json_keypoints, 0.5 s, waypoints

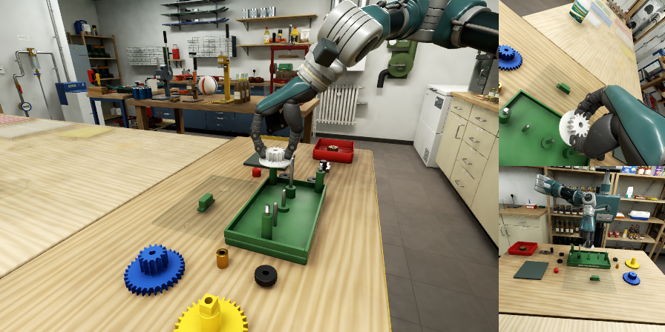R 515 -116 133, 0 0 -100, 100 0 0, 29, tips 14 23 124, 24 67 126, 5 68 125, -10 42 56, -22 42 51. Base. Camera 383 331 290, 35 -86 -37, -93 -38 -1
{"arm": {"points": [514.7, -116.2, 253.2, 490.5, -116.5, 133.1, 539.7, -116.5, 133.3], "thumb": [14.4, 23.2, 124.3], "index": [24.0, 66.9, 125.6], "middle": [5.3, 68.0, 124.8], "ring": [-10.4, 41.8, 56.0], "little": [-21.9, 41.6, 50.5]}, "base": [0.0, 0.0, 0.000]}

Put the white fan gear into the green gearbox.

{"arm": {"points": [491.9, -50.4, 217.4, 474.7, -50.4, 97.4, 509.3, -50.4, 97.5], "thumb": [15.7, 39.9, 120.4], "index": [23.2, 59.0, 123.3], "middle": [5.6, 60.6, 122.4], "ring": [-10.7, 42.0, 55.9], "little": [-21.1, 40.8, 51.1]}}
